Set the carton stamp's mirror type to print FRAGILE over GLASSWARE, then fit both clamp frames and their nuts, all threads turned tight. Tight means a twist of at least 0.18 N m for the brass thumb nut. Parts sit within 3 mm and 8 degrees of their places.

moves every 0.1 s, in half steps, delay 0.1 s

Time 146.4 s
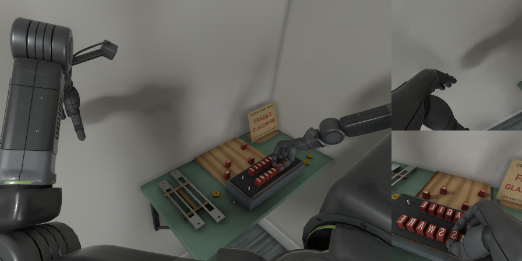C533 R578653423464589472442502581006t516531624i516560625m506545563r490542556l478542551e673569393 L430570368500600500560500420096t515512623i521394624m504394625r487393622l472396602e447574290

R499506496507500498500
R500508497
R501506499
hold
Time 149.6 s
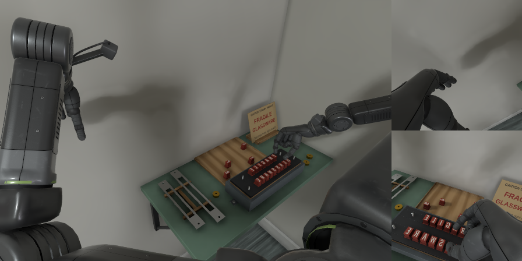C533 R578637422465590476442499582014t515526624i515567626m507543574r490540566l479539559e677563389 L430570368500600500560500420096t515512623i521394624m504394625r487393622l472396602e447574290

Rt500491502i500511502m499501510
Rt500478502i503524502m498514535
Rt500470500i507532499m497542548
Rt500470497i506526497m498557539
Ri506516496m502549517
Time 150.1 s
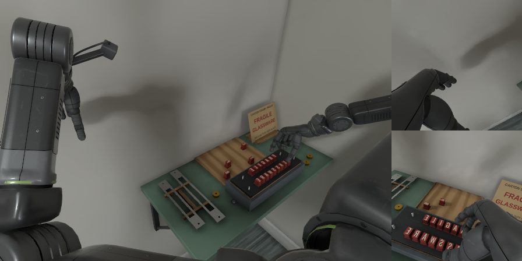C533 R578637422465590476442499582050t515507627i518590628m505555608r490540566l479539559e677563389 L430570368500600500560500420096t515512623i521394624m504394625r487393622l472396602e447574290

Rm503527502
Rm502511499
hold
R491498495501496499500t500505501i500497500m500492500
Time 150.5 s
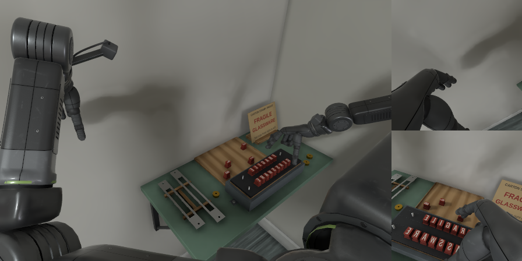C533 R578637422465590476442499582096t515488623i524602625m506604625r490540566l479539559e677563389 L430570368500600500560500420096t515512623i521394624m504394625r487393622l472396602e447574290

R479498488503488497500t500511501i500491500m500487500
R450498477504474496500t500513501m500487500
R419496463508458491500t500513500m500488500
R394498457513444490500t500512500i500494499m500488500e428558561
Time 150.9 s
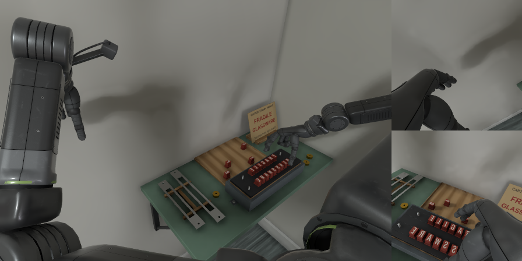C533 R573638419469591474435499576081t515498624i523593627m506594625r490540566l479539559e674566392 L430570368500600500560500420096t515512623i521394624m504394625r487393622l472396602e447574290

R380500454515434490500t500513500i500490499m500488500e402560570
R373508456517430491500t500513500i500489500m500488500e383556570
R375522460520430494500t500511500i500489500m500490500
R378536466520430497500t500508500i500489500m500495500
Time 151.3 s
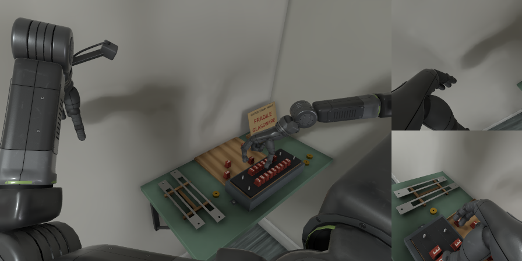C533 R550639411488596474408499539054t515513624i523584625m506580625r490540566l479539559e655578405 L430570368500600500560500420096t515512623i521394624m504394625r487393622l472396602e447574290

R379548470520430500500t500502500i500495500m500496500
R381554477520432502500t500502500i500495500
R384558483520432505500t500502500i500499500m500497500
R389554491519434507500t500501500i500498500m500499500
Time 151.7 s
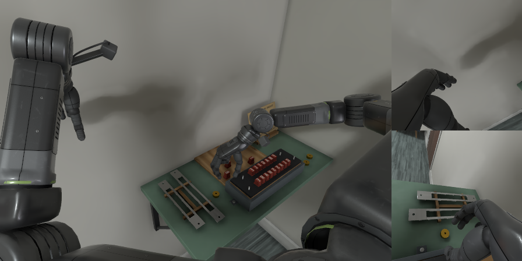C533 R524649405500599484401499489040t515519624i523575625m506573625r490540566l479539559e624589413 L430570368500600500560500420096t515512623i521394624m504394625r487393622l472396602e447574290

R398550496517438508500t500503500i500498500m500498500
R418540499514448508500t501500500i500499500m500501500
R446528501510464507500t501500500
R475514503506480506500t500499500
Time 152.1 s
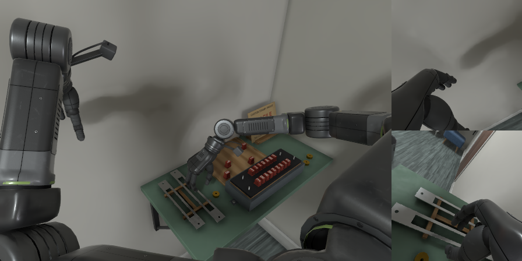C533 R503660404500600496415498447035t515522624i523572625m506571625r490540566l479539559e596596408 L430571368500600500560500420096t515512623i521394624m504394625r487393622l472396602e446574290

R493504502
hold
R503498500
hold
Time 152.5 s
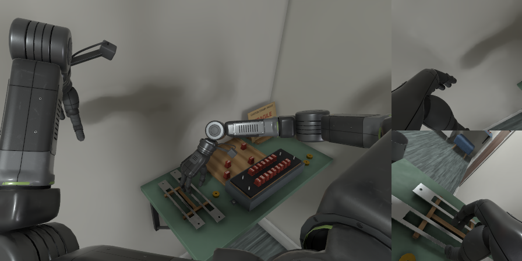C533 R499662404498600498420497440037t515521624i523572625m506573625r490540566l479539559e591598406 L430570368500600500560500420096t515512623i521394624m504394625r487393622l472396602e446574290

R501506501501500501500t500498500i500503500m500503500
R503518503
R503528503t500498500m500502500
R504528501
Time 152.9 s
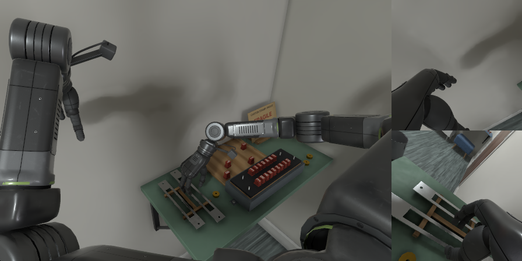C533 R499664405498600499420497439040t515520624i523574625m506575625r490540566l479539559e590598405 L430570368500600500560500420096t515512623i521394624m504394625r487393622l472396602e446574290

R503520500
hold
R506500500
R510498504
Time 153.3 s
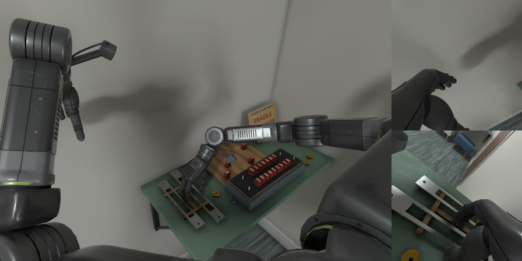C533 R499668405498600498420497440042t515519624i523575625m506575625r490540566l479539559e589601404 L430570368500600500560500420096t515512623i521394624m504394625r487393622l472396602e447574290

R511498505
R506498503
R501500499
R500504497
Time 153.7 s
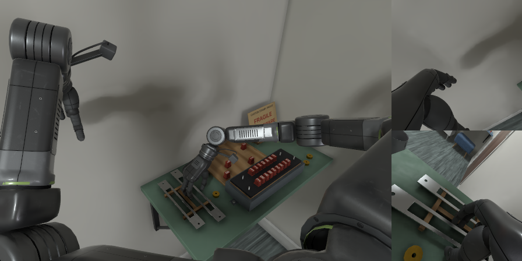C533 R500668406498600499420497440042t515519624i523575625m506575625r490540566l479539559e590601404 L430570368500600500560500420096t515512623i521394624m504394625r487393622l472396602e447574290

hold
hold
hold
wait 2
R504498501
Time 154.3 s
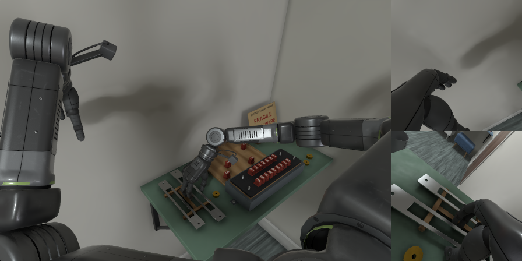C533 R500669406498600498420497440042t515519624i523575625m506575625r490540566l479539559e590601404 L430570368500600500560500420096t515512623i521394624m504394625r487393622l472396602e447574290

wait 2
R503496500
hold
Rt500504500i500497500m500498500
Rt500506500i500495500m500495500
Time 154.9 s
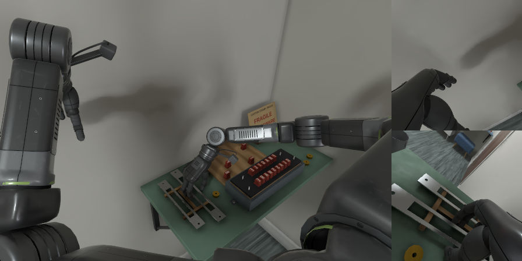C533 R500669406498600499420497440042t515519624i523575625m506575625r490540566l479539559e590601404 L430570368500600500560500420096t515512623i521394624m504394625r487393622l472396602e447574290

Ri500495500
Rt500505500i500495500m500495500
Rt500501500i500499500m501500500
Rt500506498i500498499m500499499r500500499l500500499
Rt501510498i500496499m500497499r500500497l501500497
hold
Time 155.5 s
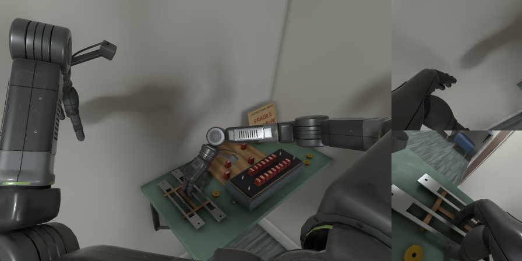C533 R500669406498600499420497440034t515523625i524571626m507572625r490540566l478539559e590601404 L430570368500600500560500420096t515512623i521394624m504394625r487393622l472396602e447574290

Ri499495499m500495499r500500497l501501497
Ri499494499r500500497l501501497
hold
Rr500500497l500500498
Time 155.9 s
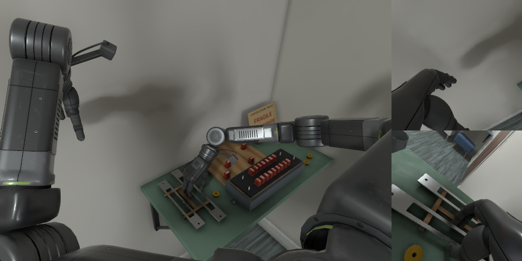C533 R500669406498600499420497440032t515524624i524571625m506571625r490540562l479540556e590601404 L430570368500600500560500420096t515512623i521394624m504394625r487393622l472396602e447574290

R503490500i500495499r500501497l500500498e499488507
R504478499e503484511
R507458498500502500500
R514440497500508500500r500501498l500501499
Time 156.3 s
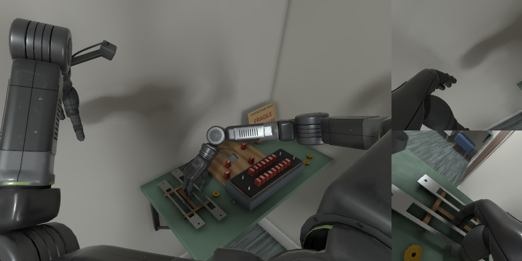C533 R500667406498600499420498440032t515524624i524571625m507571625r490541559l479540553e591599405 L430571368500600500560500420096t515512623i521394624m504394625r487393622l472396602e447574290

R532426498500520503500
R555422495499532504500
R578422494497544506500r500501499l500501499
R592422494496554507500
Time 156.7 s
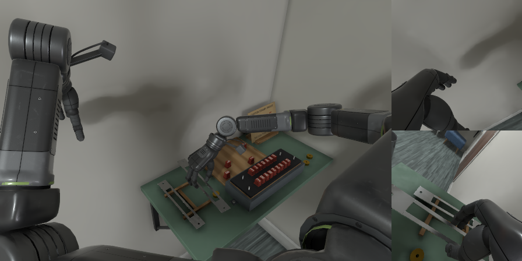C533 R506654406496600499413496451032t515524624i524571625m507571625r490542557l478541552e604593411 L430571368500600500560500420096t515512623i521394624m504394625r487393622l472396602e446574290

R596426495496558507500
R593430498496558507500
R593446501496558507500
R592466505499556507500
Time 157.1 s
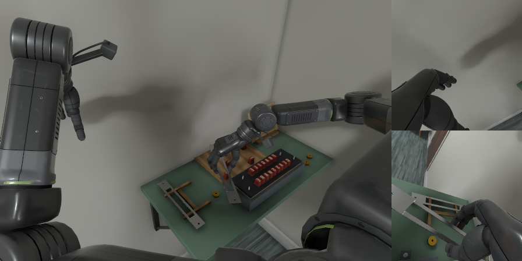C533 R526638406491600500401491490032t515524624i524571625m507571625r490542556l478542551e631585413 L430570368500600500560500420096t515512623i521394624m504394625r487393622l472396602e447574290

R594482509500556506500
R595492514500558506500
R595502519502558507500
R595510522503558506500
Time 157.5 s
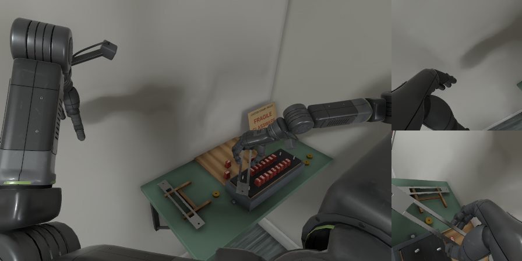C533 R545634408486599505406486530032t515524624i524571625m507571625r490542556l478542551e653582405 L430570368500600500560500420096t515512623i521394624m504394625r487393622l472396602e447574290

R592526525503558506500
R590542528503556506500
R577554527504548504500
R561556523504536501500
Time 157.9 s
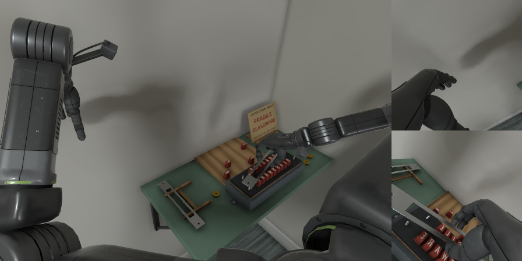C533 R565640414485598513427481566032t515524624i524571625m507571625r490542556l478542551e667578396 L430570368500600500560500420096t515512623i521394624m504394625r487393622l472396602e447574290

R537544513503522500500
R516526507501512501500
R504510501
R501502499
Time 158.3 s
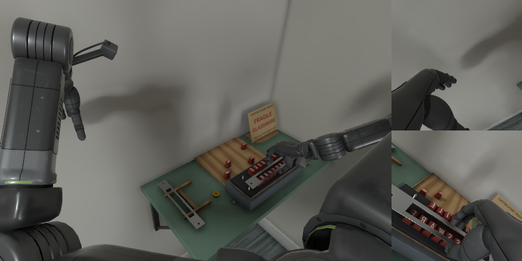C533 R574649417487598517441478578032t515524624i524571625m507571625r490542556l478542551e669579394 L430570368500600500560500420096t515512623i521394624m504394625r487393622l472396602e447574290

hold
hold
hold
hold
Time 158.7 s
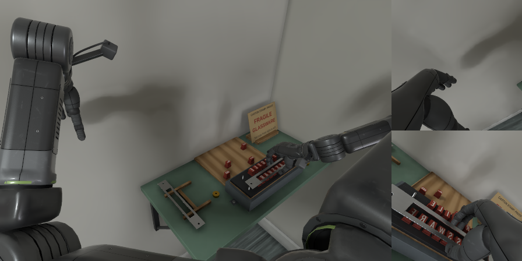C533 R574650417487598517441478578032t515524624i524571625m507571625r490542556l478542551e669579394 L430570368500600500560500420096t515512623i521394624m504394625r487393622l472396602e447574290

R497496497
hold
hold
R499498499
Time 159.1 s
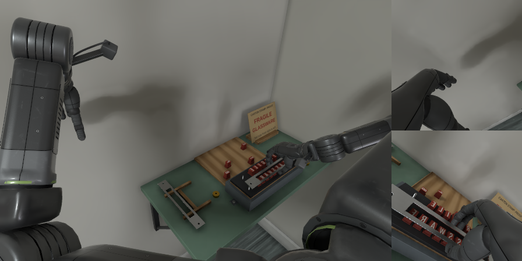C533 R574650417487598517441478578032t515524624i524571625m507571625r490542556l478542551e669580394 L430570368500600500560500420096t515512623i521394624m504394625r487393622l472396602e447574290

Rt502510498i499496499r499501499
hold
R501502499500502497500e494498506
R503506497
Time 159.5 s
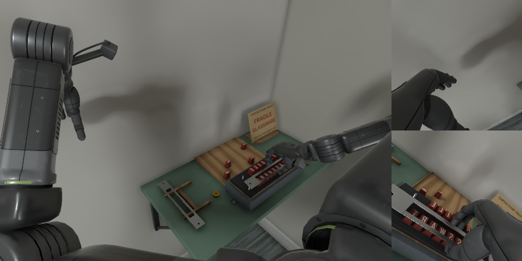C533 R574650417487598517441478578032t516524625i524571625m507571625r490543556l478542551e669580394 L430570368500600500560500420096t515512623i521394624m504394625r487393622l472396602e447574290

R501508499500502497500
R501508499
R500506500
R499502501
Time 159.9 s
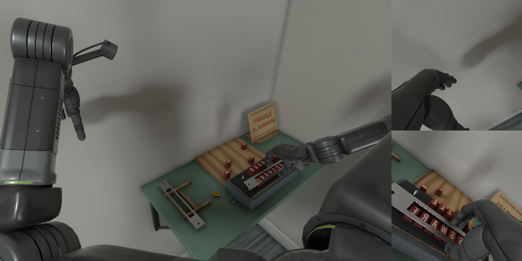C533 R574652417489598517442480579032t516524625i524571625m507571625r490543556l478542551e668581395 L430570368500600500560500420096t515512623i521394624m504394625r487393622l472396602e447574290

R497498503499500499500
R497496503
R497498503496500496500t500509498
R497498503491500492500
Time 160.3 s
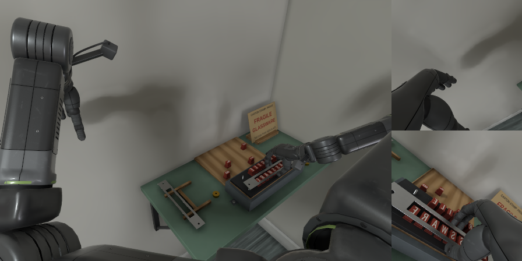C533 R574652418490598516442481579032t516524625i524571625m507571625r490543556l478542551e667581395 L430570368500600500560500420096t515512623i521394624m504394625r487393622l472396602e447574290

R497500503487500490500
R499500501486500489500
R499498499489500492500
hold
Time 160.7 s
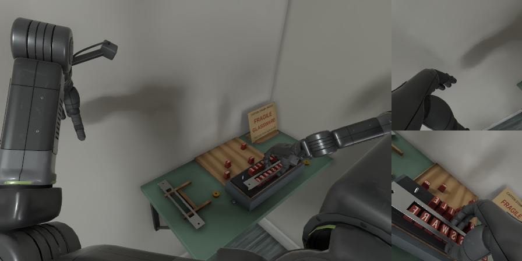C533 R573653418496600508441491580032t516524624i524571625m507571625r490543556l478542551e665581397 L430570368500600500560500420096t515512623i521394624m504394625r487393622l472396602e447574290

R501498496499500499500
hold
hold
hold
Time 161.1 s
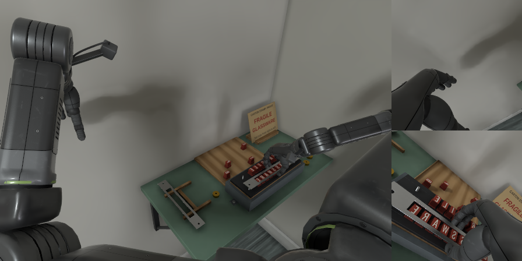C533 R573653418498600505440495580032t516524624i524571625m507571625r490543556l478542551e665581397 L430570368500600500560500420096t515512623i521394624m504394625r487393622l472396602e447574290

R500496497501500499500
R499498499504498496500
R499498499506498494500
R500500497
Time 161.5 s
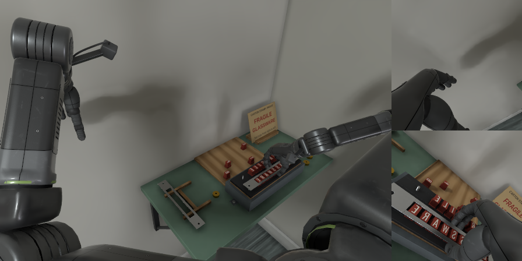C533 R573653418500600507440494580032t516524624i524571625m507571625r490543556l478542551e664582397 L430570368500600500560500420096t515512623i521394624m504394625r487393622l472396602e447574290

hold
hold
R501498499
R500498500
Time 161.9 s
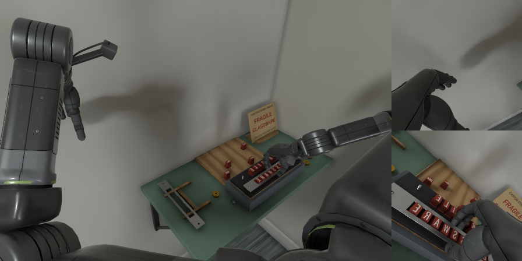C533 R573654418501600508440494580032t516524624i524571625m507571625r490543556l478542551e664582398 L430570368500600500560500420096t515512623i521394624m504394625r487393622l472396602e447574290

R499498501501500501500
R500498500503500503500
R503500497504500504500
R503500494507500504500
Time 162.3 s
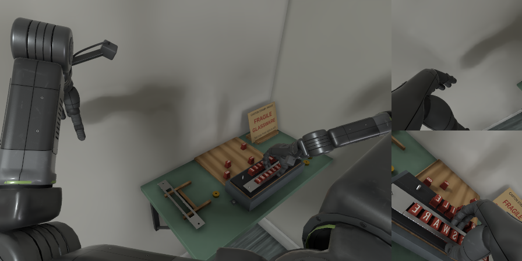C533 R573654418500600509440493579032t516524624i524571625m507571625r490543556l478542551e664583398 L430570368500600500560500420096t515512623i521394624m504394625r487393622l472396602e447574290

R501500496507500504500
hold
hold
hold
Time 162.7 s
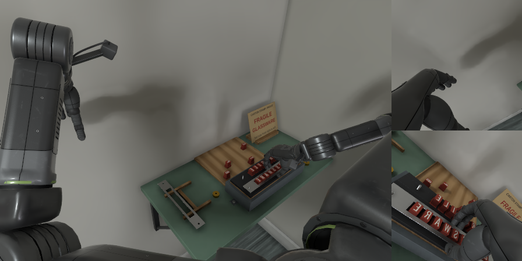C533 R573654418498599513440489579032t516524624i524571625m507571625r490543556l478542551e665583397 L430570368500600500560500420096t515512623i521394624m504394625r487393622l472396602e447574290

Rt499509498
hold
R503498500
hold
hold
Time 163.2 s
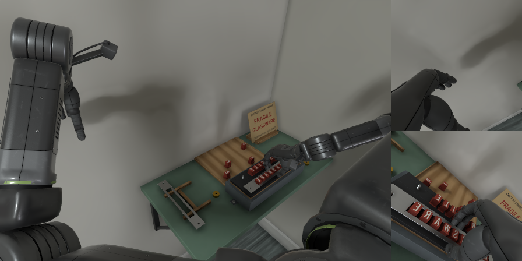C533 R574654418498599513440489579032t515524624i524571625m507571625r490543556l478542551e665583397 L430570368500600500560500420096t515512623i521394624m504394625r487393622l472396602e447574290

hold
R500498500497500500500
R501496501492500500500
R503494503489500500500
R503494500
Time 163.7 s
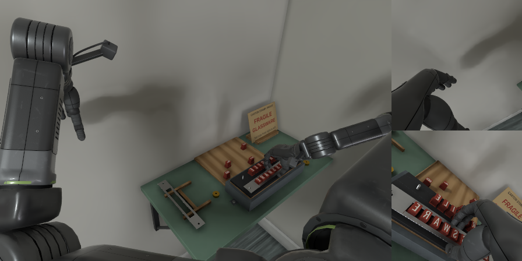C533 R574654418498600509440492579032t515524624i524571625m507571625r490543556l478542551e665582397 L430570368500600500560500420096t515512623i521394624m504394625r487393622l472396602e447574290

hold
R501498499
hold
R501498501t501510498
hold
R501498499503502503500
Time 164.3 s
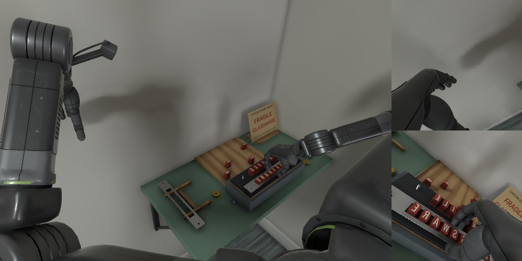C533 R574654418498600507440493580032t515524624i524571625m507571625r490543556l478542551e665581397 L430570368500600500560500420096t515512623i521394624m504394625r487393622l472396602e447574290

hold
R501498499501500501500
hold
hold
R501498499t500505499i500498500m499498499
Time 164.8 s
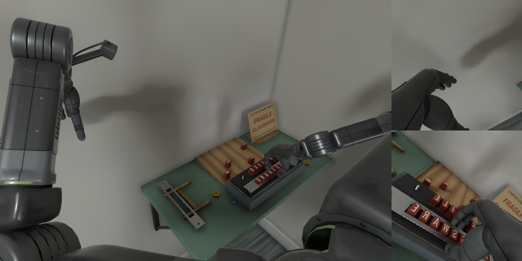C533 R574654418497600508440491580032t516524624i524571625m507571625r490543556l478542551e665582397 L430570368500600500560500420096t515512623i521394624m504394625r487393622l472396602e447574290

Rt500501500i500499500m500499500
Rt500499500i500501500m500501500
Rt500499500
hold
Rt500499500r500498504l501498502
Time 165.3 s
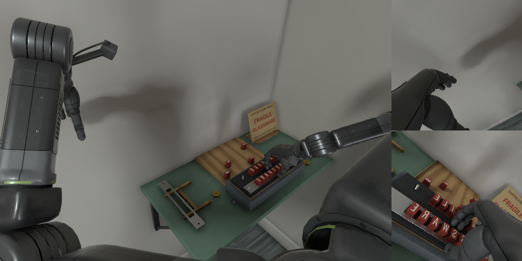C533 R574654418497600508440491580034t516523624i524571625m507572625r490543556l478542551e665581397 L430570368500600500560500420096t515512623i521394624m504394625r487393622l472396602e447574290

Rr500499503l501498505
Rr500498507l500499504
Rr500500504l500499503
Rt499499500r500500504l500500502
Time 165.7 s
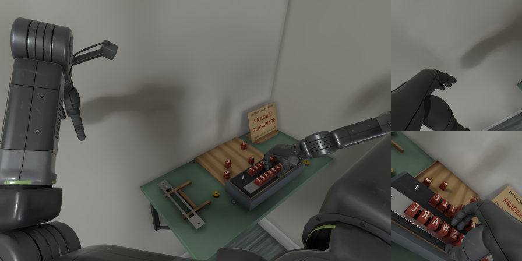C533 R574654418497600508440491580035t516522624i524572625m507572625r490541560l478540555e665581397 L430570368500600500560500420096t515512623i521394624m504394625r487393622l472396602e447574290

Rr500500502
Rr500500502l501500502
R500498497r500500502
Rr500500502l500500502
R500498497l500500502
Rr500499501
hold
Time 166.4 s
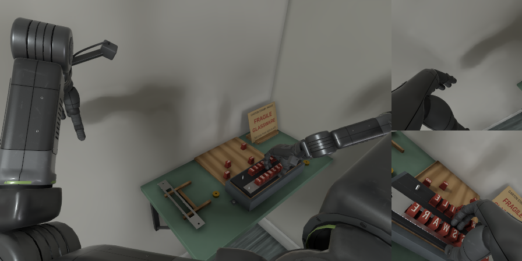C533 R574654418497600508440491580036t515521624i524572625m507572625r490541566l478539559e665582397 L430570368500600500560500420096t515512623i521394624m504394625r487393622l472396602e447574290

hold
hold
R500498500
R499498501
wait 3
R500498497
R501498496
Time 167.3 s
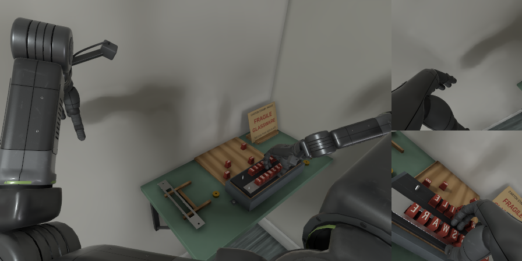C533 R574654418497600508440491580035t515521624i524572625m507572625r490540566l478539560e665582397 L430570368500600500560500420096t515512623i521394624m504394625r487393622l472396602e447574290

hold
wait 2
R503498497i500501500m500501500
hold
hold
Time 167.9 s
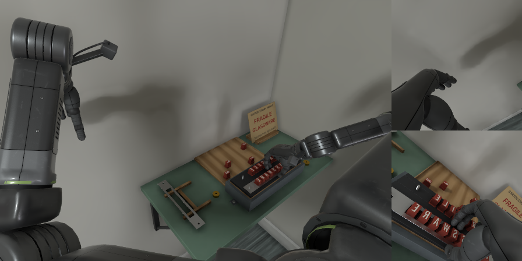C533 R574654418497600508440491580036t515521624i524572625m507572625r490540566l478539560e665582397 L430570368500600500560500420096t515512623i521394624m504394625r487393622l472396602e447574290

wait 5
R500492497
R500480497
R497458497500498500500
R491442495500494500500
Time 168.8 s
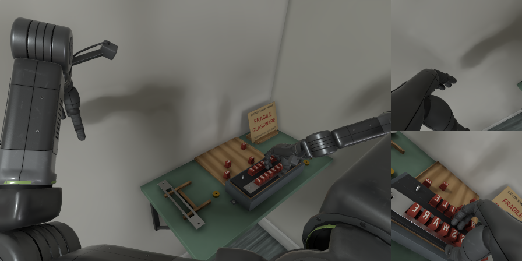C533 R574653418496600508440491580036t515521624i524573625m507573625r490540566l478539560e666581396 L430570368500600500560500420096t515512623i521394624m504394625r487393622l472396602e447574290

R471442486500482500500
R447456477500470500500
R420474468497454500500
R400490460496444499500e437532537
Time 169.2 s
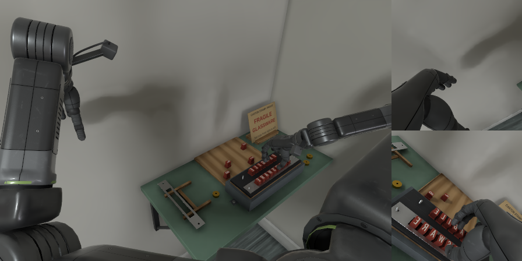C533 R568642415496600508431492572036t515521624i524573625m507573625r490540566l478539560e665579398 L430570368500600500560500420096t515512623i521394624m504394625r487393622l472396602e447574290

R389498460499438499500e420532543
R383498460499436499500
R382496461499436499500
R378498463499436499500
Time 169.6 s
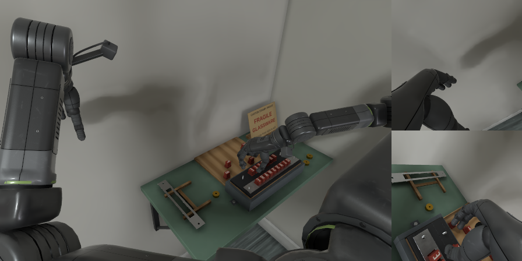C533 R546641407495600503407494536036t515521624i524573625m507573625r490540566l478539560e649585406 L430570368500600500560500420096t515512623i521394624m504394625r487393622l472396602e447574290

R376502467500436500500
R375510469500436500500
R371532470500436497500
R371552473500438497500
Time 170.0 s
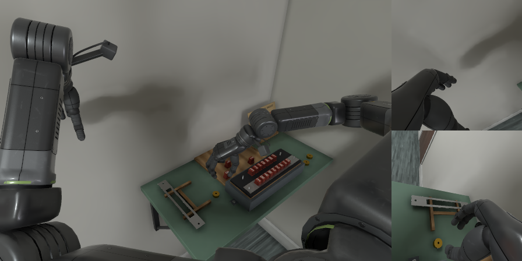C533 R519642400496600500401496490036t515521624i524573625m507573625r490540566l478539560e623589413 L430570368500600500560500420096t515512623i521394624m504394625r487393622l472396602e447574290

R381564477501444499500
R396570484501450501500
R418562488501460501500
R445544491500474500500
